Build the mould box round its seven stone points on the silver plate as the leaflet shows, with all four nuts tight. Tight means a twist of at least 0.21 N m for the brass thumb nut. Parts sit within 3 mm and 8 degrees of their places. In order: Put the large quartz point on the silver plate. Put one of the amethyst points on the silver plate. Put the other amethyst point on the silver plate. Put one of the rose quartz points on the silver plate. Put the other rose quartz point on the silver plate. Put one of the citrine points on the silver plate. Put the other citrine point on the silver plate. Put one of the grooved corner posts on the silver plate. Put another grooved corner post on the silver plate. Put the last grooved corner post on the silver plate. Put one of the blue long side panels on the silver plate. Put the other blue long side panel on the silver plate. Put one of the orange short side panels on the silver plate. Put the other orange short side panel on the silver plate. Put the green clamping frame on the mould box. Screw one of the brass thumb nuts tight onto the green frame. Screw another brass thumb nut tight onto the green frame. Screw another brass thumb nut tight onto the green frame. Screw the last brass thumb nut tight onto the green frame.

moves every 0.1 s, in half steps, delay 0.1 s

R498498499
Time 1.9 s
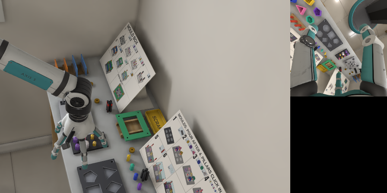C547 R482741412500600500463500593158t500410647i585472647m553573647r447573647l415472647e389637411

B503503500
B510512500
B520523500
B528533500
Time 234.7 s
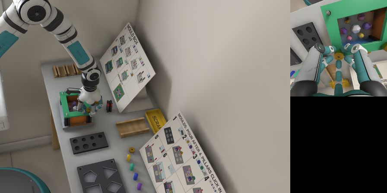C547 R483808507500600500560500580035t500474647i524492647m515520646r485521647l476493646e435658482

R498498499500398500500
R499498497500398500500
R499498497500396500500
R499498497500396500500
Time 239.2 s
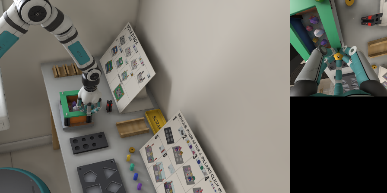C547 R483808508500600500555500416022t500481647i517494647m511515646r490516647l482494646e436658483

R497498496500608500500
R497498496500608500500m493489493r505486493l512503494
R497498496500606500500
R497498496500606500500
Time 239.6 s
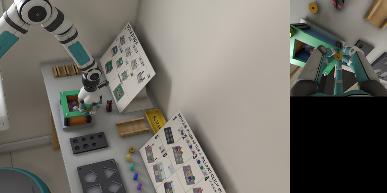C547 R483808507500600500478500403022t500481647i517494647m511515646r489516647l482494646e436658483

R496498498500594500500
R496498498500554500500
hold
hold
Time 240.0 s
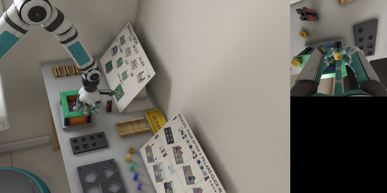C547 R483808507500600500424500435022t500481647i517494647m511515646r489515647l482494646e436658482

Rt500509495i488506493m495490494r505488493l511503494
R498498499500496500500t500504498i494503497m498495497r502494497l505501497
R498498499500488500500t500499500i501500500m500501500r500500501l499500500
R498498499500474500500r500501500
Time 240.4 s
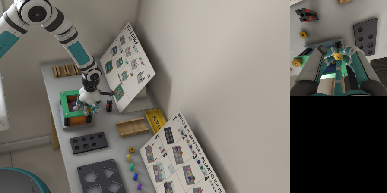C547 R483808507500600500425500434023t500480647i517494647m511516646r489516647l482493646e436658482

R498498499500442500500m501500500r499501500l499500500
R499500497500412500500t500499500i500499500m501500500l499500500
R499500497501400498500t500498500i501499500m502501500r499502500l498500500
R499498497501398498500t500495500i505497499m503503499r497504500l495499500
